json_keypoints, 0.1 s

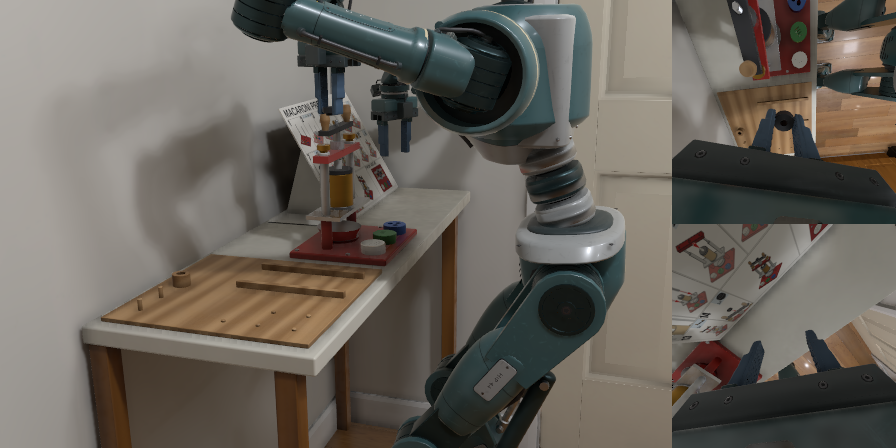R 349 -370 152, 0 0 -100, -48 -88 0, 59. L 340 59 300, 0 1 -100, -94 33 1, 24. Base. Camera -170 1353 455, 35 -90 -26, -93 -36 -3
{"right": {"points": [348.0, -369.9, 271.9, 367.5, -335.4, 151.9, 329.5, -404.8, 151.9]}, "left": {"points": [340.8, 58.0, 419.9, 319.4, 66.6, 300.0, 361.2, 51.7, 299.7]}, "base": [0.0, 0.0, 0.000]}

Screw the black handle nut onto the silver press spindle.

{"right": {"points": [347.8, -369.8, 271.9, 367.2, -335.2, 151.9, 329.3, -404.6, 151.8]}, "left": {"points": [355.0, 8.1, 430.7, 345.5, 12.0, 310.7, 364.4, 5.3, 310.7]}, "base": [0.0, 0.2, 0.000]}
